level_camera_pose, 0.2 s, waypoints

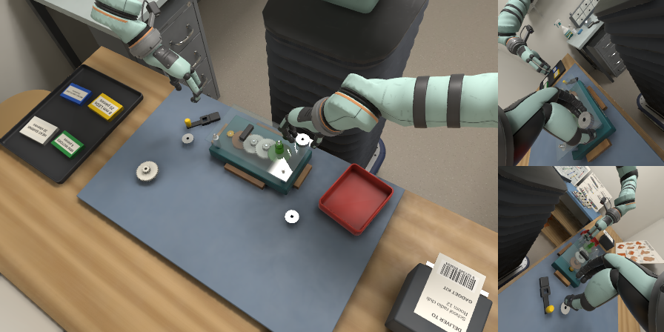R -190 599 535, 0 100 0, 83 0 -55, 35, tips 13 16 105, 18 63 106, 3 63 106. L 47 641 424, 1 100 -2, 86 -2 -51, 31, tips 12 -17 104, 18 -61 105, 3 -61 105. Base. Camera 1558, -8 86 50, 100 10 0
R452650384500600500583500445035t500500500i500500500m500500500 L512660356501600498586498449031t500500500i500500500m500500500 B500500500

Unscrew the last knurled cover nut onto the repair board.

Rt500499500 L512660356501600499557499418032
